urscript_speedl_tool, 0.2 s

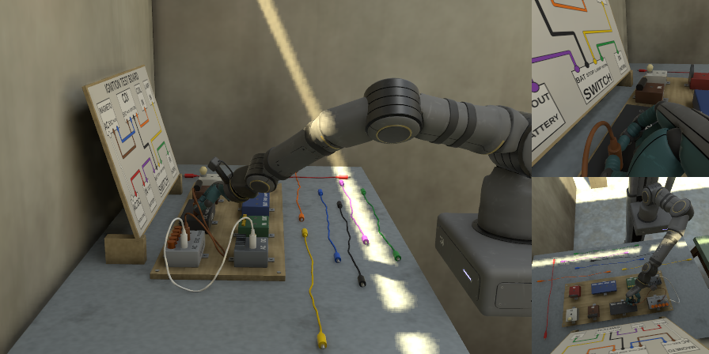R -151 409 1259, -75 66 1, 1 -1 100, 3, tips 16 27 91, 16 48 92, 6 38 52. Base. Camera 470, 0 26 97, 100 -1 0

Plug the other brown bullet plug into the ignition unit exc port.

speedl(in_tool([0.010, 0.002, -0.002, 0.00, 0.00, 0.00]), a=5)
rq_move(255)
set_thumb([-0.008, -0.045, 0.035])
set_index([-0.011, 0.040, 0.040])
set_middle([0.000, 0.000, 0.000])
set_base([0.000, 0.000, 0.00])
